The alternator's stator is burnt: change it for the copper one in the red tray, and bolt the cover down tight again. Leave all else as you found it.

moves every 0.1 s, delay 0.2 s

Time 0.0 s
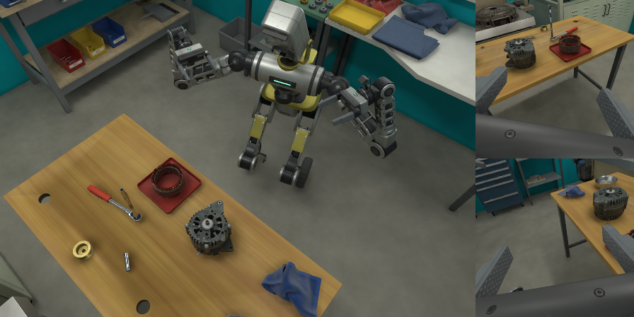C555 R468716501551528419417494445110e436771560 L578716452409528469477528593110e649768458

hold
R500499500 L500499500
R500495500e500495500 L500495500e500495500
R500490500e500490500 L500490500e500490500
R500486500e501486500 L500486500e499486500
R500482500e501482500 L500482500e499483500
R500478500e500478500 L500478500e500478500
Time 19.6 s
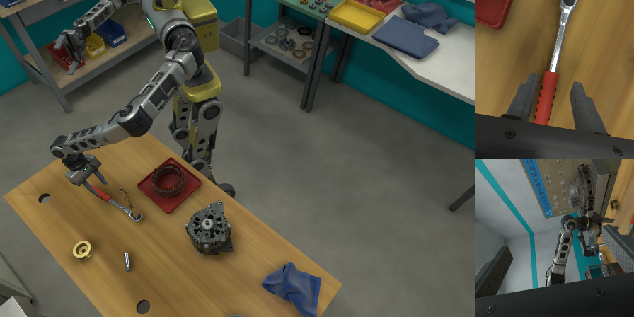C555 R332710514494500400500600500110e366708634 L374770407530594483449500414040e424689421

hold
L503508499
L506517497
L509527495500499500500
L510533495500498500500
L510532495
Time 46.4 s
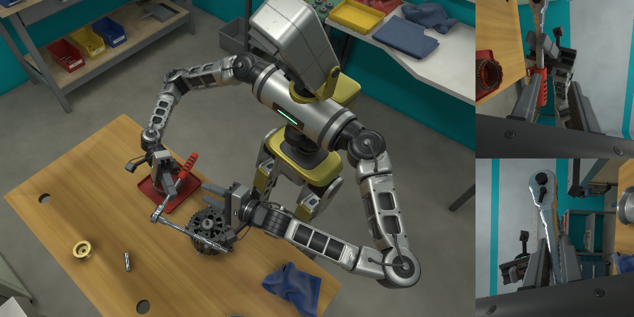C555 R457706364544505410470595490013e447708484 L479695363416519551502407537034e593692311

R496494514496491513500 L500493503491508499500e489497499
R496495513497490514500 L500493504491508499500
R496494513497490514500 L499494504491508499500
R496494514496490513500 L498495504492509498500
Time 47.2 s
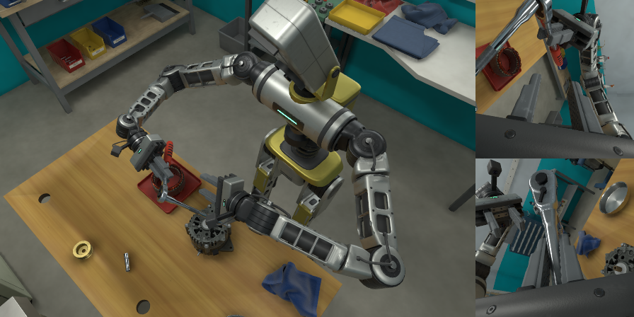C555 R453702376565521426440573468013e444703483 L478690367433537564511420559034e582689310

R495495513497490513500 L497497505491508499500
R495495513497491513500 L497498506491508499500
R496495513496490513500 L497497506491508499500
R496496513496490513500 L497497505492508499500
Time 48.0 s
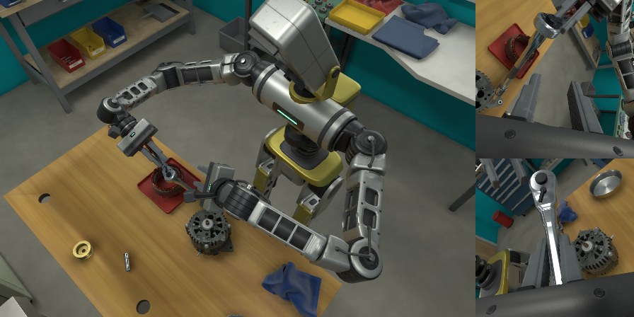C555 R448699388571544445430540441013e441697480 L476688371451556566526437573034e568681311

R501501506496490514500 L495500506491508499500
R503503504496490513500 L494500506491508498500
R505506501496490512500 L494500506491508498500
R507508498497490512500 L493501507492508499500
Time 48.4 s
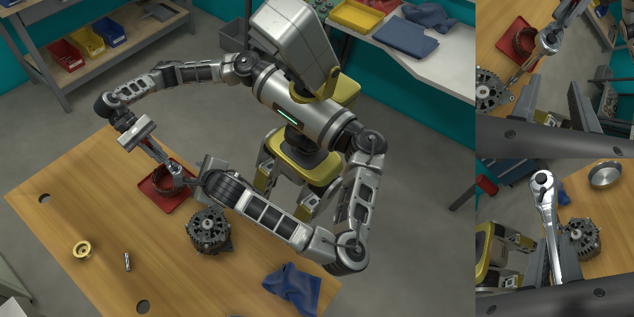C555 R448699391568557454433522429013e440694478 L474687374460566563534447577034e560677314

R509509496497490513500 L490504508492508499500
R510509495497491512500 L487508509492507499500
R508507496498493508500 L486508510493506500500
R504504497498496505500 L488508509494506500500
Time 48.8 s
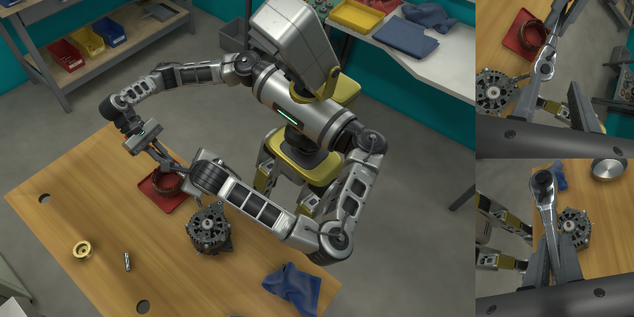C555 R452704390562568461443506418013e439694475 L470689377469575559543456579034e551672318

R502501498499498503500 L490507507495504499500
L491505505497503500500
L495503503
L499501501499500500500
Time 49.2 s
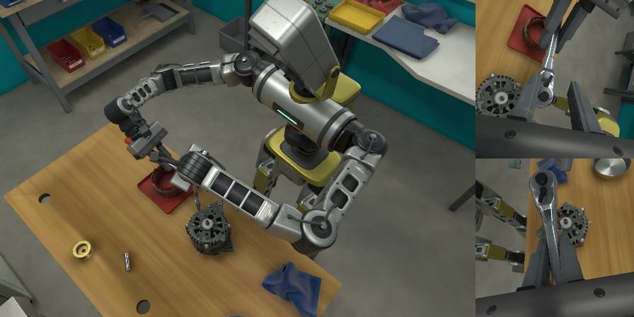C555 R453706389559572463447500415013e439694473 L464692381474580555548462579034e543670323

hold
R500499501 L500500500500500500500
hold
hold
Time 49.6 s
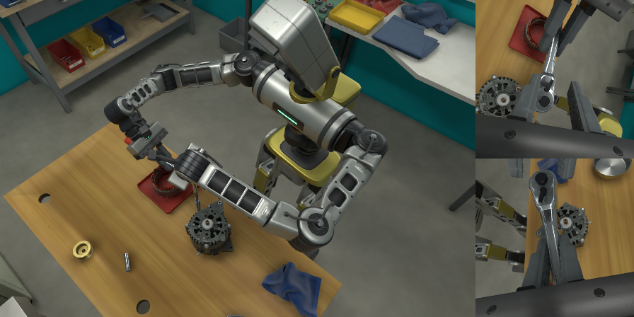C555 R453706389559572463447500415013e439694473 L464692381475580554549463579034e541670325

hold
hold
R500499500
R500500500
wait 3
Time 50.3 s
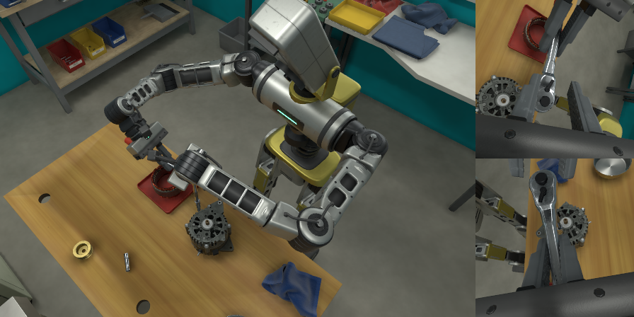C555 R453706389559572463447500415013e439694473 L464693381475580554549463579034e541670325

L499504502
L496510503
L494515504
L494516504
L497514503
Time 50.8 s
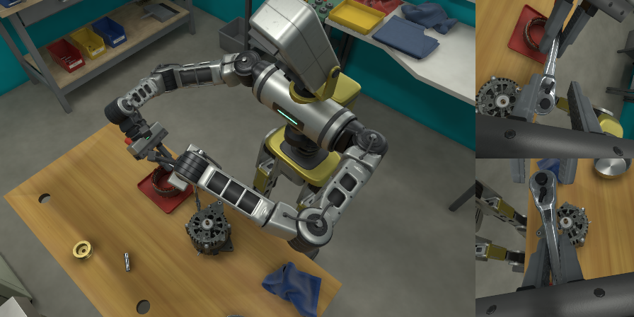C555 R453706389559572463447500415013e439694473 L463695382475580554549463579034e540671325

L499511501
L500506500
hold
hold
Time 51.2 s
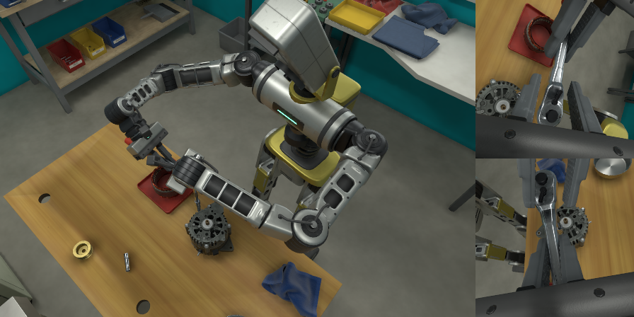C555 R453706389559572463447500415013e439694473 L461701383475580554549463579034e539674326

L500498499500500500494
L499497499
L499497498
L499498498500500500494
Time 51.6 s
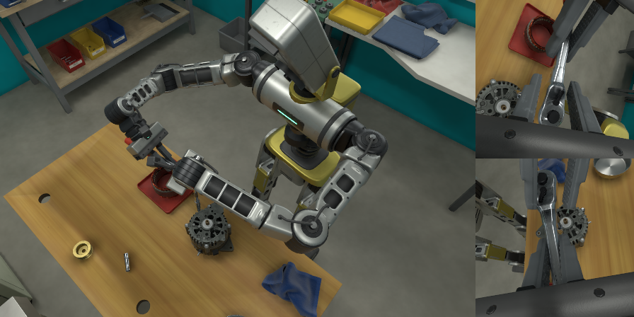C555 R453706389559572463447500415013e439694473 L461701383475580554549462578028e539674326

hold
L500500499500500500494
hold
L500501499500500500497
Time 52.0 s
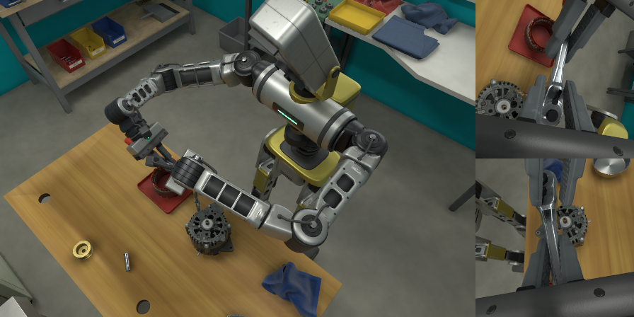C555 R453706389559572463446500416013e439694473 L461700382475580554549462578022e539674326

L500501499499499500518
hold
L501499501
hold
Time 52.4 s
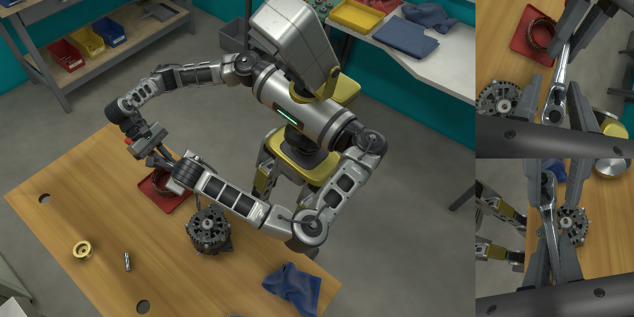C555 R453706389559572463447500415013e439694473 L461700382475580554549462579031e539674326

L501498501
L504491499
L507484497
L509481497
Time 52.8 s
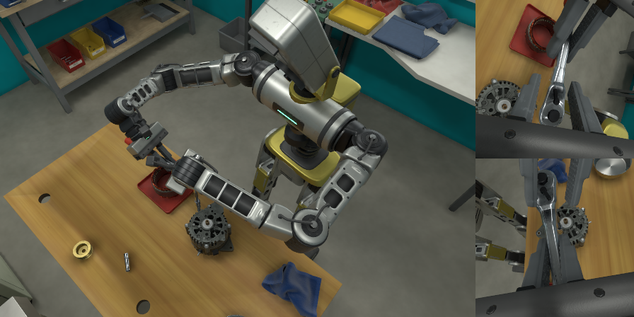C555 R453706389559572463447500415013e439694473 L461700382475580554549463579034e539674326

L508482498
L505489499
hold
hold
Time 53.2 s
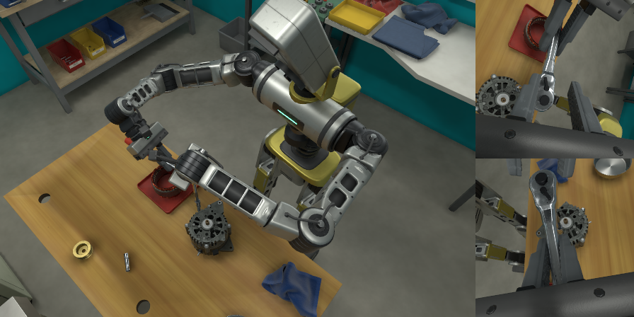C555 R453706389559572463447500415013e439694473 L464692381474580554549463579034e541670324

hold
L505503497501500503540
L510507493502500506540
L517511488503499511540
L522514486504499514534
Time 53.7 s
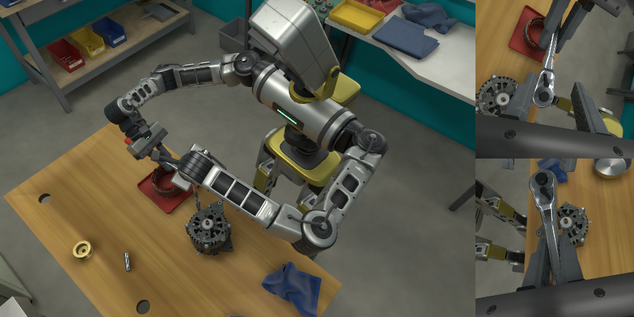C555 R453706389559572463447500415013e439694473 L466693380472579554550463579058e543671323

L525516485505499516500
L525517485505499516500
L522518486504500517500
L517520487503501517500
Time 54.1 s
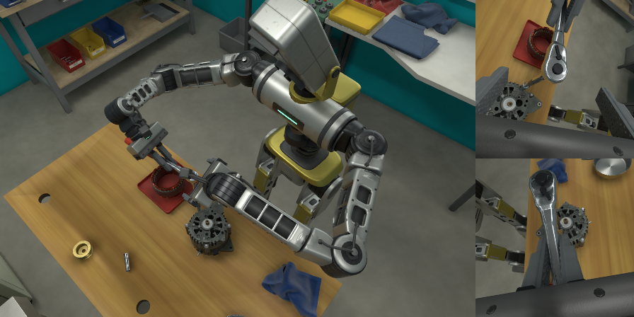C555 R453706389559572463447500415013e439694473 L475699374455568558556470578107e560681314

L512521488502502517500
L509522490502503517500
L506523492501504517500
L504524492500505517500
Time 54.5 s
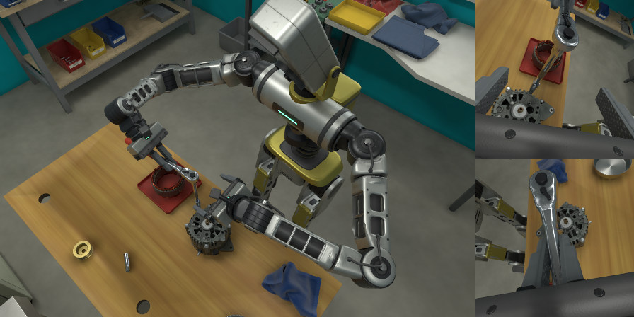C555 R453706389559572463447500415013e439694473 L482708368441552562563483575107e579693311

L501523493500505517500
L500524494499505517500
L500525495498505517500
L500526495498506517500
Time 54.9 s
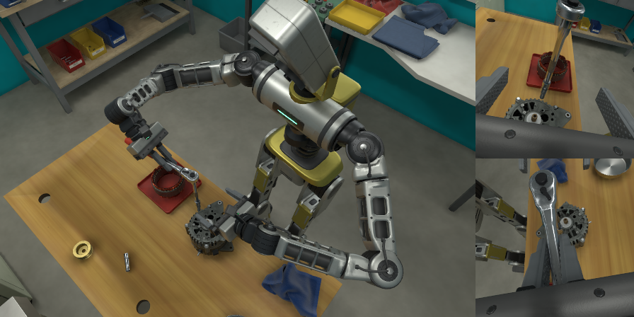C555 R453706389559572463447500415013e439694473 L483718365434535566571499571107e590706315

L501529497496508516500
L502532500494508514500
L503534504491509511500
L504535507488510508500
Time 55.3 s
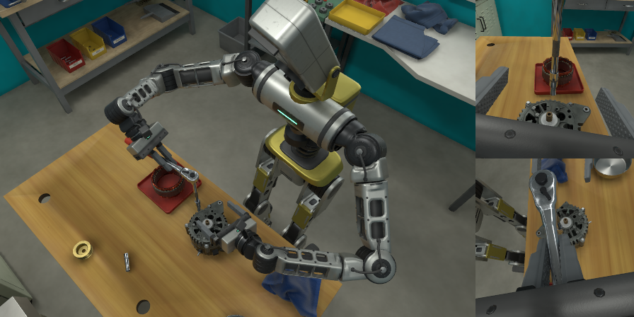C555 R453706389559572463447500415013e439694473 L484729363433523571575517564107e592718322

L504534508487510505500e492504503
L504531509487508503500
L503523507490506502500
L503515505493504501500
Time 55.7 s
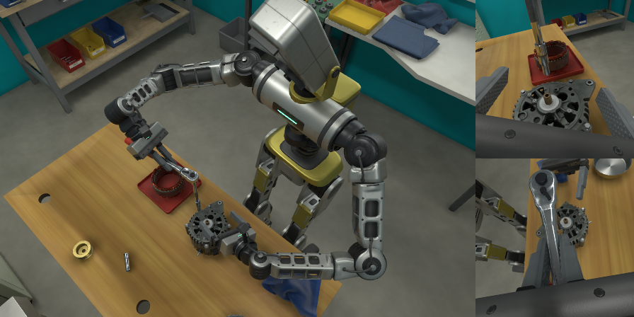C555 R453706389559572463447500415013e439694473 L485745366442528576580538547107e590724326

L501508502
L500502500499501500500
L500500500
hold
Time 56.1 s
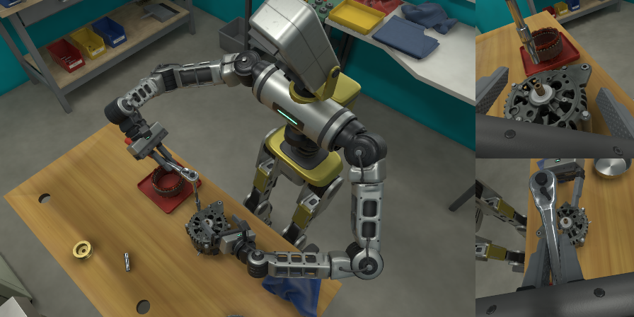C555 R453706389559572463447500415013e439694473 L486751368445534576581543539107e588725327

hold
hold
R501499500500503500500 L497505505
R502499501500507500500 L493512510
R503500502500511500500 L492519512
